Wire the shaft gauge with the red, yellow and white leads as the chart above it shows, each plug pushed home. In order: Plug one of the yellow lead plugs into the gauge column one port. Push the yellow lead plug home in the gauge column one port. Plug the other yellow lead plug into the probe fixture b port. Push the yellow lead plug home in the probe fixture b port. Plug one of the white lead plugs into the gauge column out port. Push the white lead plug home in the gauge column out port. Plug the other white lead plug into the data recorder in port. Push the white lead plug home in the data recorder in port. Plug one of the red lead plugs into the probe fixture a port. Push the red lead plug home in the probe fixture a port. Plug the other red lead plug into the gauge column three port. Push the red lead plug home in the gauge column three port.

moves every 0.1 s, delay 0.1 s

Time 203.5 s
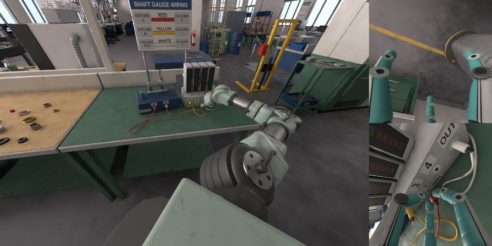C541 R538611434482564575516577438009t500491644i513505646m486506646e592576335 L375574198500600500550500586142t500582647i571459647m429459647e396531133 E440540

Rt500499500i501500500m499500500
Rt500497500i502501500m498501500
Ri502501500m498502500
Rt500497500
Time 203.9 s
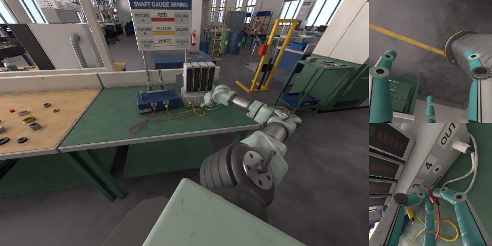C541 R538611435482564575516577438013t500489644i514506646m485507646e592576335 L375574198500600500550500586142t500582647i571459647m429459647e396531133 E440540

R501499498m499501500
R501501496505502501500t500497501i501501500
R501504494509505502500t500496502i501502500m500501500
R501507493513506503500t500495502e502530485
R500507493514506503500e500533485
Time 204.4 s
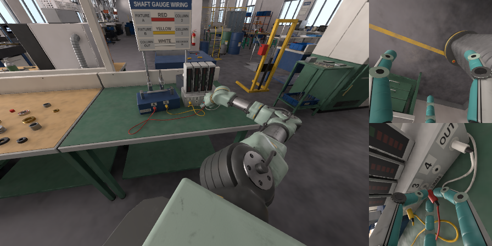C541 R538612434483561577514579440018t500485644i516507646m483508646e592577334 L375574198500600500550500586142t500582647i571459647m429459647e396531133 E440540

R500505495511505503500t500498501m500501501
R500501496t500502501i497499501m503499501
Rt500499501
Ri496499500m505498500
